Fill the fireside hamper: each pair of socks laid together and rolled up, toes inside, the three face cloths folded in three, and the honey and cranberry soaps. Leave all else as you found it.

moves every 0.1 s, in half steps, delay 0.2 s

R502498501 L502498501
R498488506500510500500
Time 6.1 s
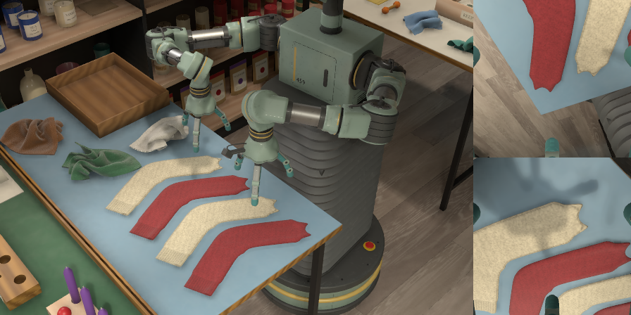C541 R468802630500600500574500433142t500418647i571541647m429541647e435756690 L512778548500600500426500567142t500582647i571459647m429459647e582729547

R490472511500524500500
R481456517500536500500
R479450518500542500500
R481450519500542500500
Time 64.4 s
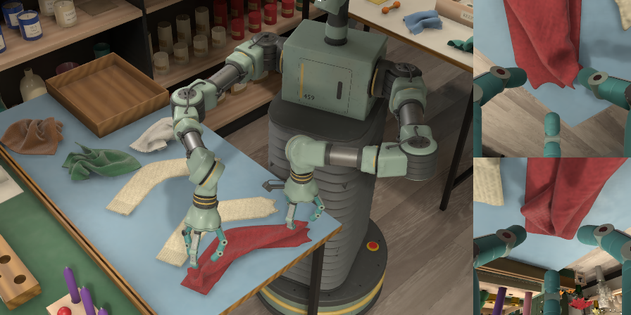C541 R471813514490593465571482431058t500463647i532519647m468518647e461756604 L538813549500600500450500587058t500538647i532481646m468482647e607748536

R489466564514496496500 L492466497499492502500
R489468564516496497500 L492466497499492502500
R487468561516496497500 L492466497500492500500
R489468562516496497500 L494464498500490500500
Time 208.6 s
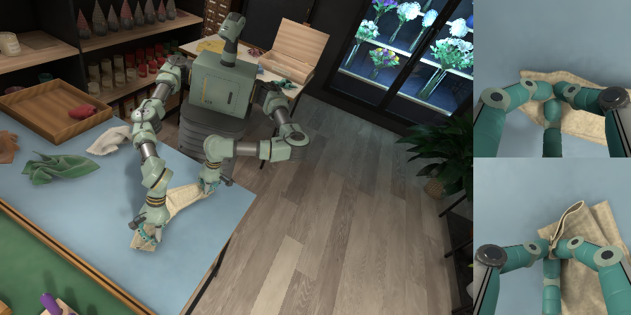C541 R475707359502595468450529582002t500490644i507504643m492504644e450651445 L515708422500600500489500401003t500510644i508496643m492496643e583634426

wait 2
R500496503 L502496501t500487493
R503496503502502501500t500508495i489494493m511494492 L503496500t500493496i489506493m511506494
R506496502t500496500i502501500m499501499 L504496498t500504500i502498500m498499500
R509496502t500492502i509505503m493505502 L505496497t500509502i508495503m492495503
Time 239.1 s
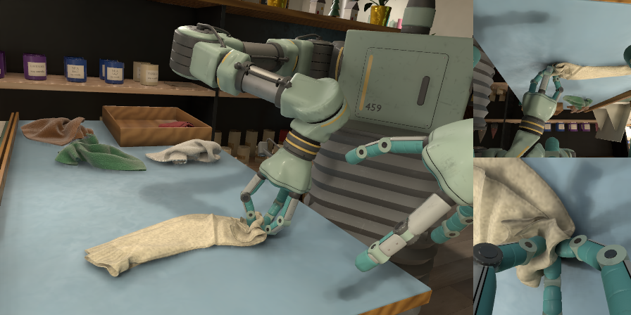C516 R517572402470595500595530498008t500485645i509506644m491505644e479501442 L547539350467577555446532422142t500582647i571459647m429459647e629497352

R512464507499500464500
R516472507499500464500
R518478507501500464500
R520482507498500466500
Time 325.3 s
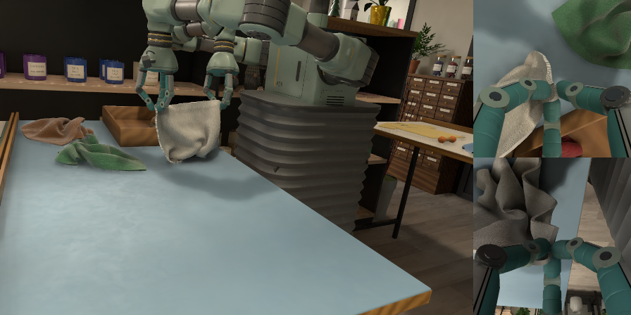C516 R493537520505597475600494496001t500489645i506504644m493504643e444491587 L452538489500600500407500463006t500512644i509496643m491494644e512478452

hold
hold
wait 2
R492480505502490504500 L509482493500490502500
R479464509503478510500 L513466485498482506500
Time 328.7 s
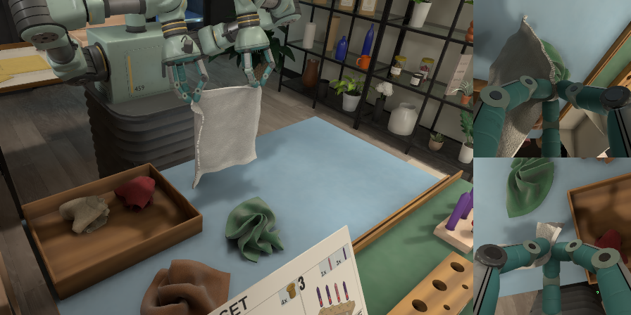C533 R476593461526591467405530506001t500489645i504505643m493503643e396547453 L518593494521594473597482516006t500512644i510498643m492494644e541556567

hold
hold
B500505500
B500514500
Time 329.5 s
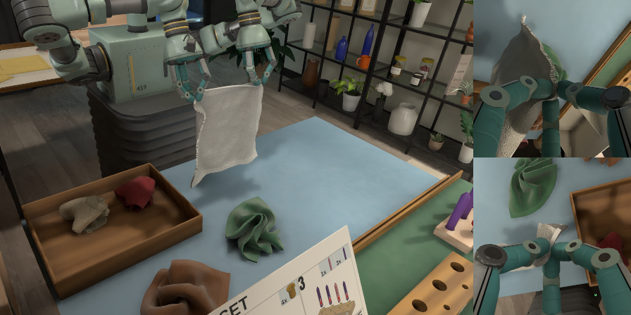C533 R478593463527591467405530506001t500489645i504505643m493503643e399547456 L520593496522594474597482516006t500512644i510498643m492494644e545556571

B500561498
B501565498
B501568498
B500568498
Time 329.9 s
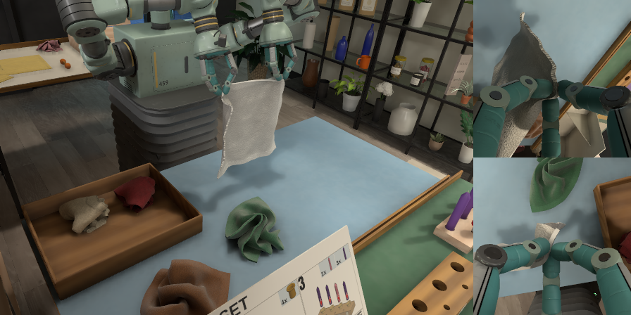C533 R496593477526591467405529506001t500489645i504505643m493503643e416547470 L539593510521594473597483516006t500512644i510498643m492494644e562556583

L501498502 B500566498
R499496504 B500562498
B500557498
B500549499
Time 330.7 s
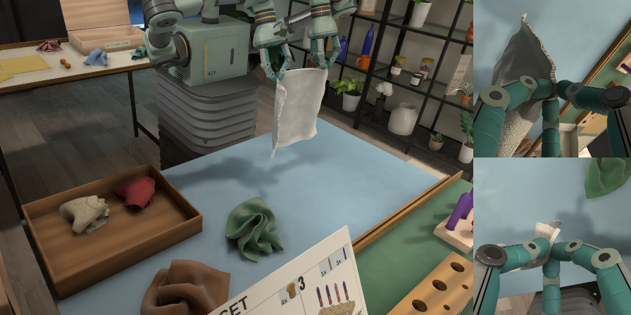C533 R534593506525591466405529507001t500489645i504505643m493503643e453547499 L577593539521594473597483515006t500512644i510498643m492494644e600556611

hold
hold
hold
hold
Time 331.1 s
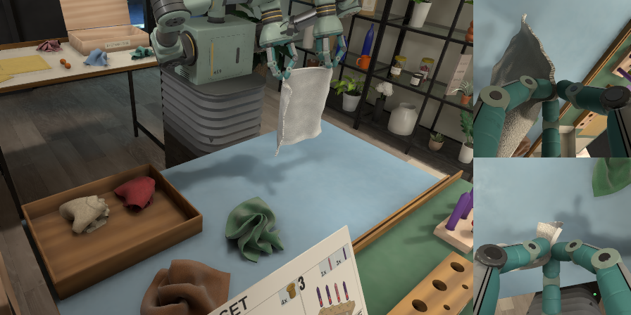C533 R537593509525591467405529507001t500489645i504505643m493503643e456547502 L580593541521594473597483515006t500512644i510498643m492494644e603556614

hold
hold
hold
hold
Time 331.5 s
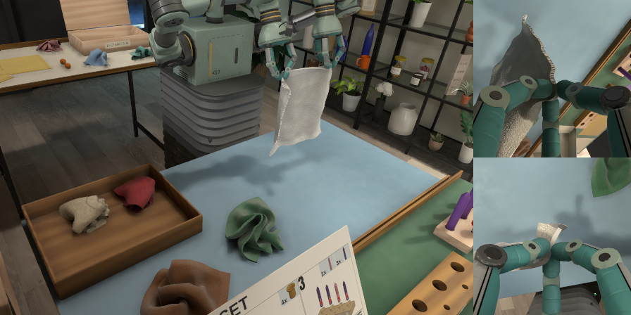C533 R537593508526591467405529507001t500489645i504505643m493503643e457547502 L580593541521594473597483515006t500512644i510498643m492494644e604556614

hold
hold
hold
hold
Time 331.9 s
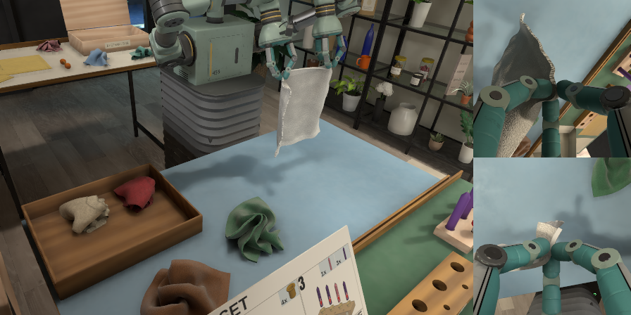C533 R537593508526591467405529507001t500489645i504505643m493503643e457547502 L580593541521594473597483515006t500512644i510498643m492494644e604556614

hold
hold
hold
hold
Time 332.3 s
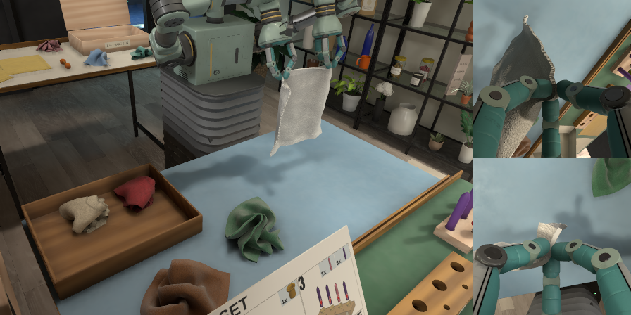C533 R537593508526591467405529507001t500489645i504505643m493503643e457547502 L580593541521594473597483515006t500512644i510498643m492494644e604556614

hold
hold
hold
hold
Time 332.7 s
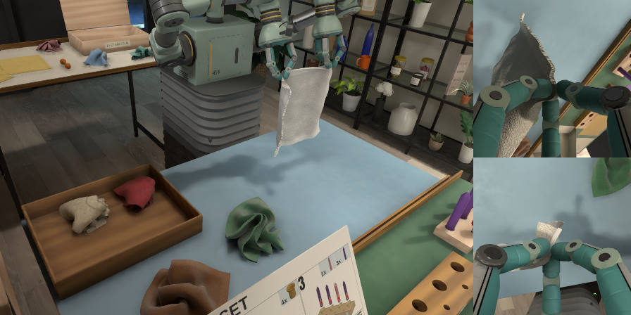C533 R537593508526591467405529507001t500489645i504505643m493503643e457547502 L580593541521594473597483515006t500512644i510498643m492494644e604556614

hold
hold
hold
hold
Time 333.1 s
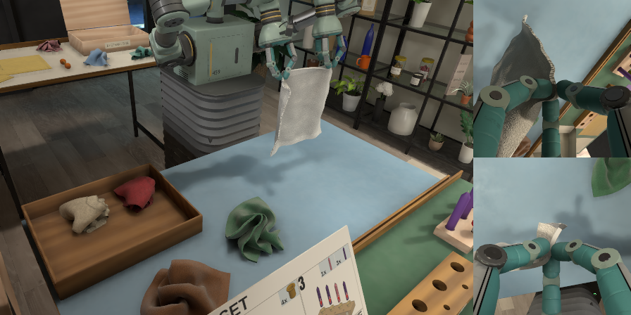C533 R537593508526591467405529507001t500489645i504505643m493503643e457547502 L580593541521594473597483515006t500512644i510498643m492494644e604556614

hold
hold
hold
hold
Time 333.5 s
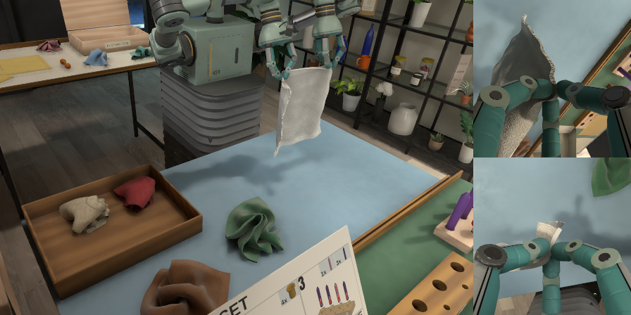C533 R537593508526591467405529507001t500489645i504505643m493503643e457547502 L580593541521594473597483515006t500512644i510498643m492494644e604556614

hold
hold
hold
hold
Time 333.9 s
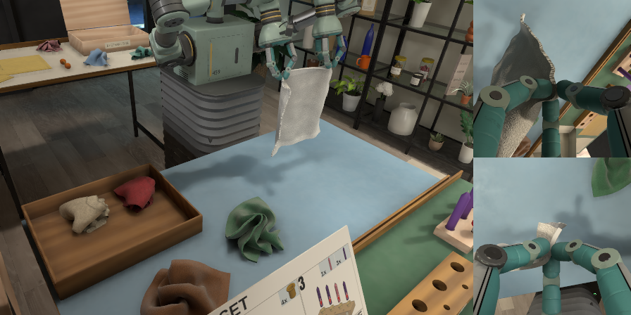C533 R537593508526591467405529507001t500489645i504505643m493503643e457547502 L580593541521594473597483515006t500512644i510498643m492494644e604556614

hold
hold
hold
hold
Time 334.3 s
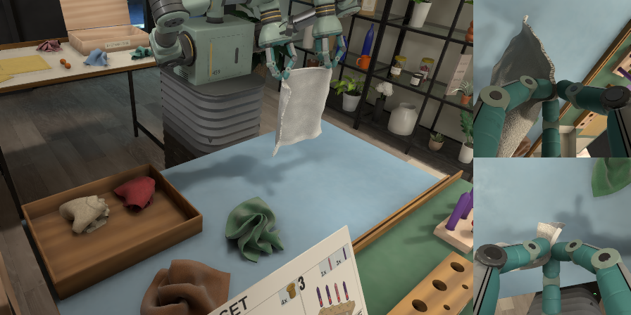C533 R537593508526591467405529507001t500489645i504505643m493503643e457547502 L580593541521594473597483515006t500512644i510498643m492494644e604556614

hold
hold
hold
hold
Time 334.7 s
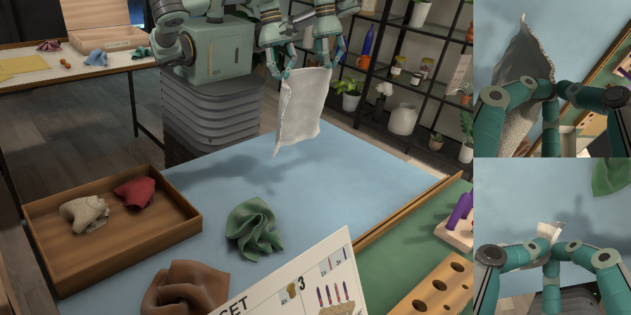C533 R537593508526591467405529507001t500489645i504505643m493503643e457547502 L580593541521594473597483515006t500512644i510498643m492494644e604556614

hold
R508504486502508499500 L508504488498496501500
R517510469505516495500 L518510472498492501500
R525516457506520493500 L528516460498490501500
R525516455506520493500 L529516456498490501500
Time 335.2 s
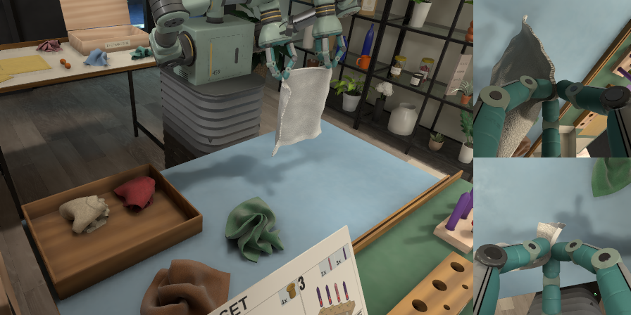C533 R537593508525591467405530508001t500489645i504505643m493503643e457547502 L580593540521594473597483515006t500512644i510498643m492494644e604556614

R525514455506520493500 L526516458495490503500
R525512457508522494500 L526516460495488503500
R524514459506522493500 L527514462495488503500
R525514457506522493500 L527514462496488501500
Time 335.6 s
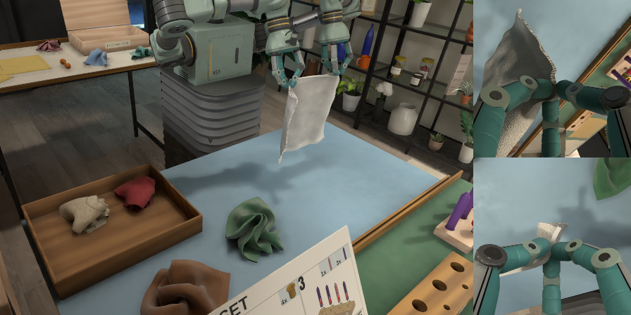C533 R542597500524591467408532521001t500489645i504505643m493503643e460551500 L586597532521594472596485522006t500512644i510498643m492493644e604559609

R525514457506522493500 L528514460496490501500
R525514455507522491500 L526516460496490501500
R525514457507522491500 L526516460495488503500
R525514457506522493500 L526516460495488503500
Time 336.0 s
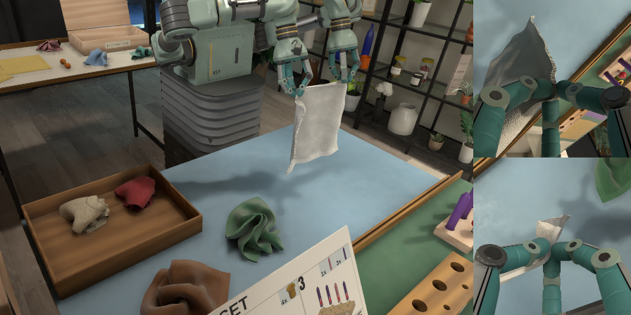C533 R547599491523592468413534536001t500489645i504505643m493504643e464555499 L591600525522593472595487529006t500512644i510498643m492493644e603562605

R525514457506522493500 L528514460495488503500
R525514457506520493500 L528516460496490501500
R525514457506520493500 L528514460496490501500
R522514460506520493500 L525516463496490501500
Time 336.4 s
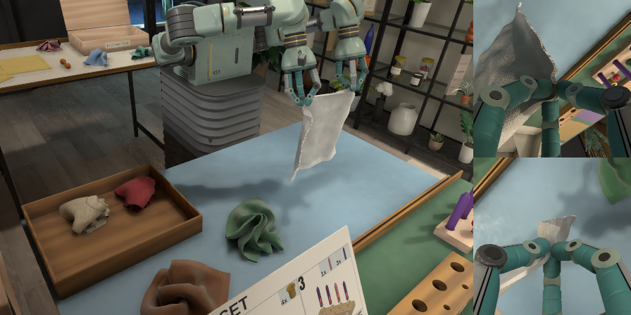C533 R552603483523592469421536549001t500489645i504505643m493504643e468558498 L596603517522593471593489536006t500512644i510498643m492493644e602565600

R513518477506518493500 L514518479498492501500
R499522496504516495500 L502522499
R489522509504514495500 L492524512
R485522515504512495500 L487524517
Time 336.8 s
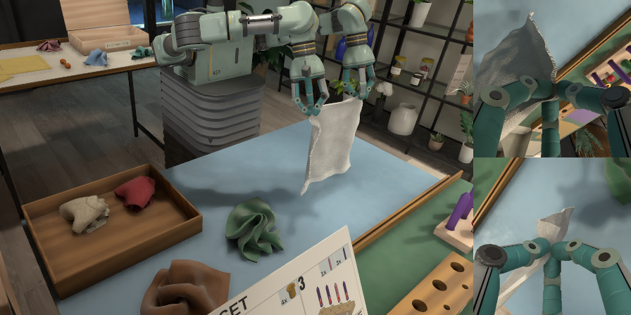C533 R556606476523593470429537560001t500489645i504505643m493504643e473562498 L601606510523593470590491542006t500512644i510498643m492493644e601568595

R482526520503510497500 L483524522
R478530527501508498500 L478526527
R472532532501506498500 L476528533
R472532534502504499500 L474528534
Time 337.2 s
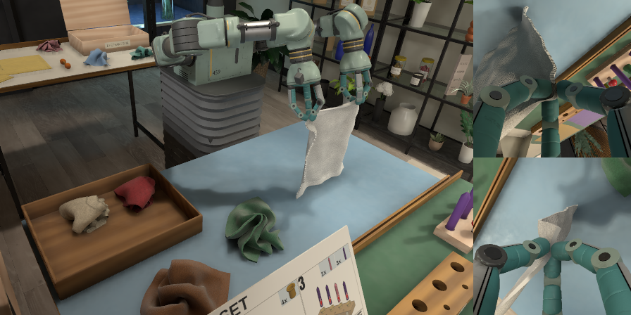C533 R554611478523593471435537566001t500489645i504505643m493504643e471565496 L599611512523593470590491542006t500512644i510498643m492493644e603571597

R470532533502504499500 L473530536
R469534535504504501500 L473532536501500502500
R469536535504504501500 L473536536503500503500
R471536536506504502500 L473536536505500504500
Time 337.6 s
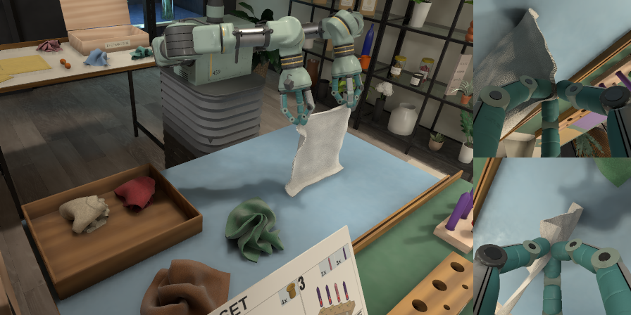C533 R550617484523593470437537568001t500489645i504505643m493504643e466568493 L595617518523593470590491542006t500512644i510498643m492493644e606574600

R471536536 L473536536
R471536536505502504500 L473536538503500503500
R469536535505502504500 L473536538503500503500
R471536536505504504500 L473536538505500504500
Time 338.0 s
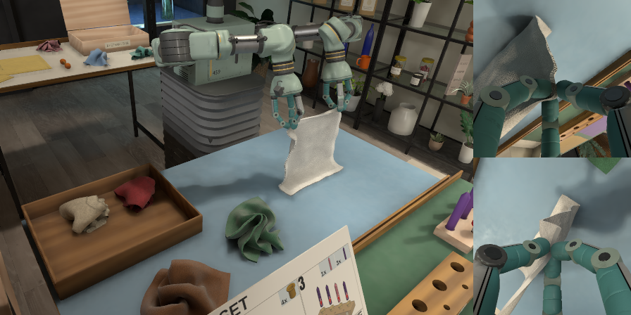C533 R545624490522594472439535571001t500489645i504505643m493504643e463571491 L590624524522594472590492542006t500512644i510498643m492493644e608578603

R471536536504504501500 L471536536505500504500
R472534534504504501500 L474534534
R479522523 L483522524
L490510514502500501500
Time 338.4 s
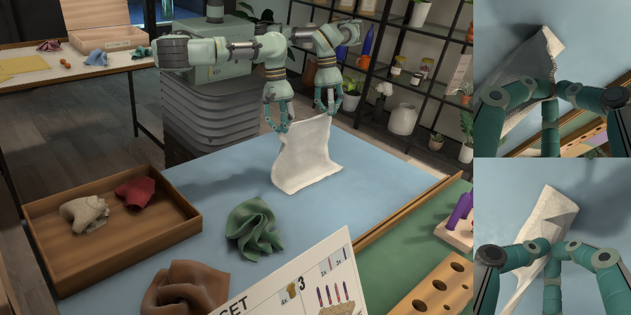C533 R540631496520595474440532573001t500489645i504505643m493504643e461574489 L585631531520595474591492542006t500512644i510498643m492493644e610582605

hold
hold
Li484506491
hold
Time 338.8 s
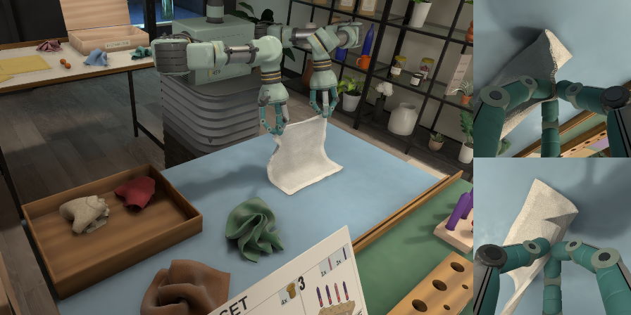C533 R538634499519595475440531574001t500489645i504505643m493504643e461576489 L583634534519595475591493542006t500512644i510498643m492493644e611583606

hold
hold
hold
hold
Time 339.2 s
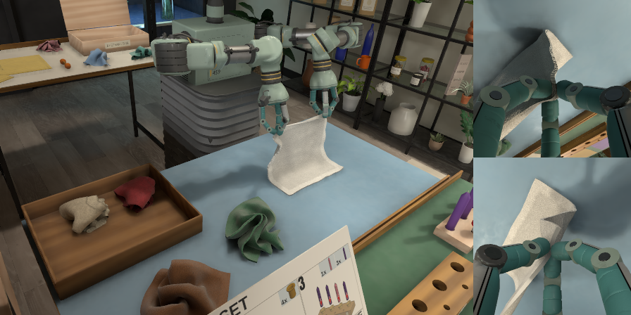C533 R538634499519595475440531574001t500489645i504505643m493504643e461576489 L583634534519595475591493542006t500512644i510498643m492493644e611583606

hold
hold
hold
hold
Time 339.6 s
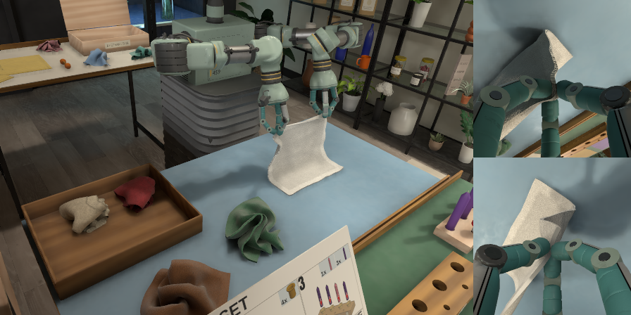C533 R538634499519595475440531574001t500489645i504505643m493504643e461576489 L583634534519595475591493542006t500512644i510498643m492493644e611583606

hold
hold
hold
hold
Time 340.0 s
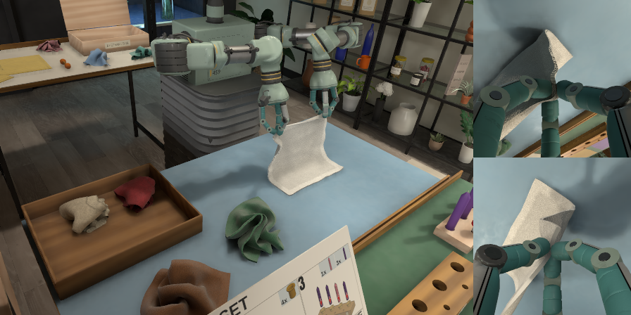C533 R538634499519595475440531574001t500489645i504505643m493504643e461576489 L583634534519595475591493542006t500512644i510498643m492493644e611583606

R490510512501500502500 L490510512503500503500
R483524524505500505500 L483524524505500504500
R476534533507500506500 L476534533507500504500
R476534535507500506500 L474536532507500504500
R476534535507500504500 L474534532507500506500
R475534537507500506500 L474534532507500506500
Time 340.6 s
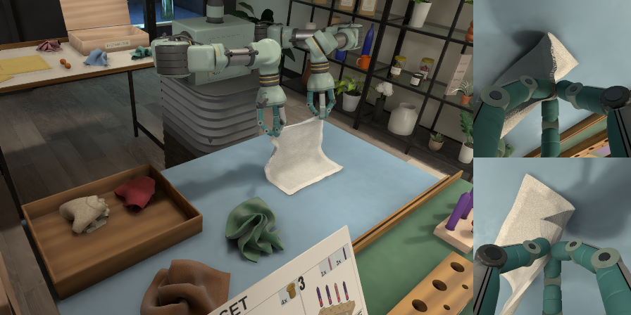C533 R535638502517596477440528575001t500489645i504505643m493504643e461578488 L580638537517596478591493541005t500512644i510498643m492493644e612586606

R476536535507498506500 L474534534507500506500
R478534535507498506500 L474534532507500506500
R476534533509500507500 L474534532509500507500
R477532531510500507500 L475532530510500507500
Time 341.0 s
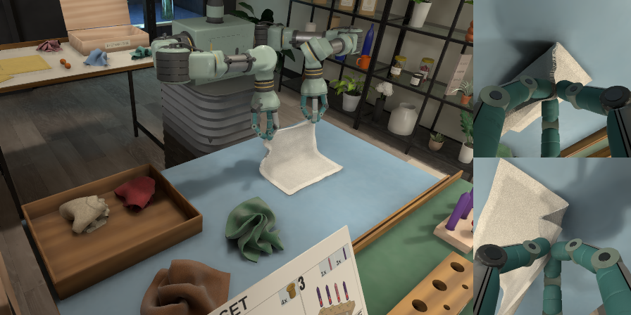C533 R532644508514597481439524575001t500489645i504505643m493504643e461582487 L576644542514597481591495541005t500512644i510498643m492493644e613590607

R477532531510500507500 L475532530510500507500
R477532529510500507500 L475532528510500507500
R477532531510500507500 L477532529510500507500
R477530529510500507500 L480530528510500507500
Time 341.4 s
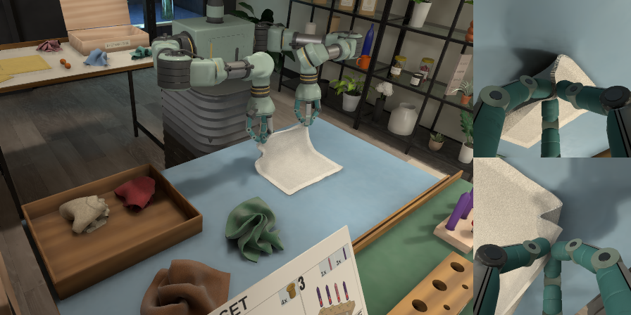C533 R527651515510599487437516576001t500489645i504505643m493504643e461586487 L571651548510599487591496541005t500512644i510498643m492493644e613594607

R484520520507500506500 L484520520507500506500
hold
hold
hold
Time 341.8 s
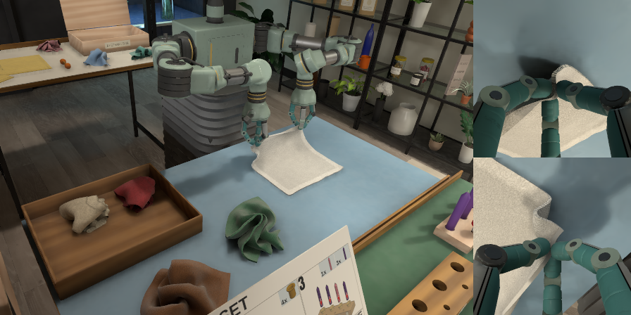C533 R523657519505600493437509577001t500489645i504505643m493504643e462591486 L568657553506600493591498541005t500512644i510498643m492493644e613599607

R507494490507500504500 L507496490507500504500
R516492480512500508500 L514494479512500510500
R522492473518502511500 L521492471515500513500
R522494473518500511500 L521494471515500513500
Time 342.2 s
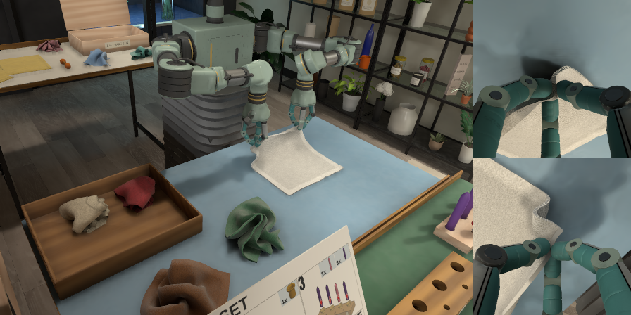C533 R524657519503600495437506577001t500489645i504505643m493504643e462591486 L568657553504600496591498541005t500512644i510498644m492493644e613599607

R520498474516500511500 L520498474516500511500m513510491
R518502474514500510500 L519502476514500510500
R517506476512500510500 L519504478514500510500
R517506476512500510500 L519506478512498510500
